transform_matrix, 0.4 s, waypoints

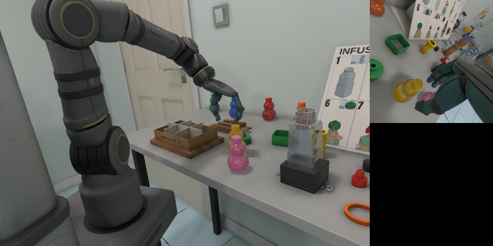R 324 -215 121, -1 1 -100, -9 -100 -1, 40, tips 13 13 105, 17 65 106, 3 65 106. Base. Camera -290 -384 314, 86 42 -29, 40 -91 -13
matrix: 0.995 -0.095 -0.007 0.324 -0.095 -0.995 0.013 -0.215 -0.008 -0.012 -1.000 0.121; gripper: 0.040; thumb: 0.013 0.013 0.105; index: 0.017 0.065 0.106; middle: 0.003 0.065 0.106
base: 0.000 0.000 0.000

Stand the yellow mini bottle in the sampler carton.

matrix: 0.984 -0.179 -0.006 0.336 -0.179 -0.984 -0.001 -0.234 -0.006 0.002 -1.000 0.121; index: 0.017 0.066 0.105
